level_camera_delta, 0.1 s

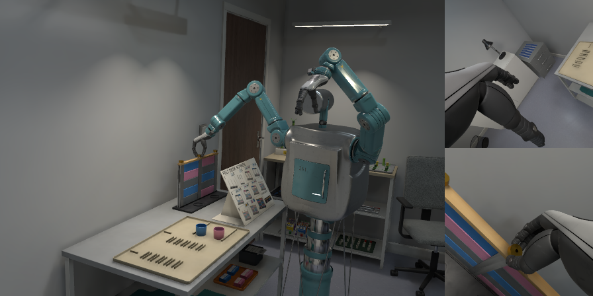R -117 468 2252, 0 100 -1, -91 1 41, 19, tips 16 29 124, 21 63 125, 4 64 126. L 324 125 1482, 0 100 0, 71 0 70, 96, tips 15 12 123, 21 -106 124, 4 -106 125. Base. Camera 750, 1 18 98, 100 -4 0

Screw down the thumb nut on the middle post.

R500500501501532500485t501512497i499489497m500494497 L501500499500500500500 B500500500
